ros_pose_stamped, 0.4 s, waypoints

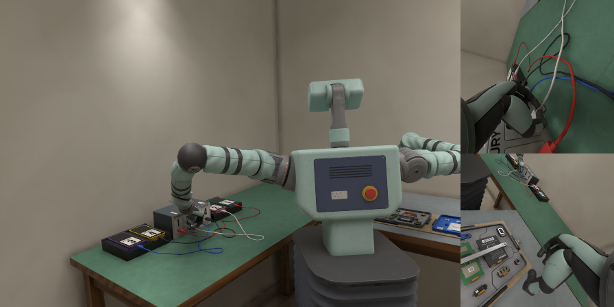R 432 -332 133, -5 2 -100, 41 91 0, 18, tips 14 18 90, 14 60 92, 6 37 62. L 261 535 26, 22 25 -94, -75 67 0, 0, tips 15 -30 91, 16 -44 92, 6 -38 54. Base. Camera -1115 391 566, 99 -2 -17, -2 -100 -5
right_pose: {position: {x: 0.4321, y: -0.3322, z: 0.1333}, orientation: {x: -0.208, y: -0.978, z: -0.003, w: 0.027}}
right_gripper: {position: 0.0178}
right_thumb: {thumb_x: 0.0135, thumb_y: 0.0180, thumb_z: 0.0904}
right_index: {index_x: 0.0140, index_y: 0.0602, index_z: 0.0918}
right_middle: {middle_x: 0.0055, middle_y: 0.0366, middle_z: 0.0618}
left_pose: {position: {x: 0.2614, y: 0.5345, z: 0.0264}, orientation: {x: -0.402, y: 0.899, z: 0.071, w: 0.157}}
left_gripper: {position: 0.0000}
left_thumb: {thumb_x: 0.0146, thumb_y: -0.0299, thumb_z: 0.0907}
left_index: {index_x: 0.0161, index_y: -0.0439, index_z: 0.0925}
left_middle: {middle_x: 0.0056, middle_y: -0.0377, middle_z: 0.0539}
base: {forward: 0.0000, left: 0.0000, turn_left: 0.000}

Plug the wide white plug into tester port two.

right_pose: {position: {x: 0.4323, y: -0.3326, z: 0.1331}, orientation: {x: -0.204, y: -0.979, z: -0.003, w: 0.025}}
right_gripper: {position: 0.0185}
right_thumb: {thumb_x: 0.0134, thumb_y: 0.0179, thumb_z: 0.0904}
right_index: {index_x: 0.0140, index_y: 0.0603, index_z: 0.0918}
right_middle: {middle_x: 0.0055, middle_y: 0.0367, middle_z: 0.0617}
left_pose: {position: {x: 0.2609, y: 0.5348, z: 0.0280}, orientation: {x: -0.400, y: 0.900, z: 0.070, w: 0.155}}
left_gripper: {position: 0.0075}
left_thumb: {thumb_x: 0.0144, thumb_y: -0.0243, thumb_z: 0.0906}
left_index: {index_x: 0.0149, index_y: -0.0544, index_z: 0.0912}
left_middle: {middle_x: 0.0056, middle_y: -0.0365, middle_z: 0.0610}
base: {forward: -0.0001, left: -0.0001, turn_left: -0.001}
